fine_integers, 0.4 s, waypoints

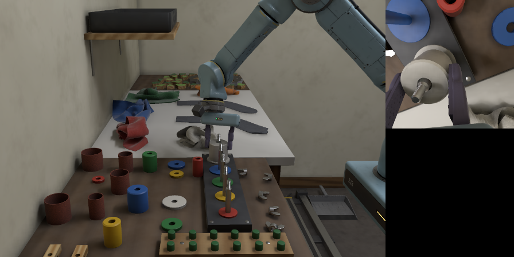R 578 -88 65, 9 33 -94, 97 -26 0, 51. Base. Camera 635 910 444, -1 -95 -32, -100 1 0
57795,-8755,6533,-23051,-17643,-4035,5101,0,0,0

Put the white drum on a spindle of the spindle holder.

57794,-8757,6436,-23045,-17631,-4052,6601,0,-1,0
